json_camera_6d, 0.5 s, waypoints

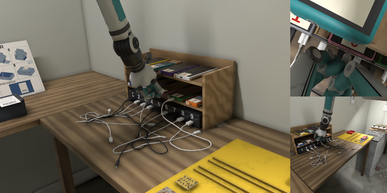R 30 -3 1111, 37 68 63, 26 58 -77, 9, tips 0 -5 135, -21 7 90, 12 16 131, 12 1 116, 10 -10 115. Base. Camera 459, -7 -94 -34
{"arm": {"position": [0.030, -0.003, 1.111], "rotation": [0.890, -0.454, -0.039, 0.261, 0.578, -0.773], "gripper": 0.009, "thumb": [0.000, -0.005, 0.135], "index": [-0.021, 0.007, 0.090], "middle": [0.012, 0.016, 0.131], "ring": [0.012, 0.001, 0.116], "little": [0.010, -0.010, 0.115]}, "base": [0.000, 0.000, 0.000]}

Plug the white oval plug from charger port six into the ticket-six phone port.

{"arm": {"position": [0.030, -0.005, 1.112], "rotation": [0.890, -0.455, -0.040, 0.261, 0.579, -0.772], "gripper": 0.000, "thumb": [0.000, 0.000, 0.129], "index": [-0.020, 0.007, 0.093], "middle": [0.009, 0.011, 0.128], "ring": [0.012, -0.005, 0.111], "little": [0.012, -0.005, 0.110]}, "base": [0.000, 0.000, 0.000]}
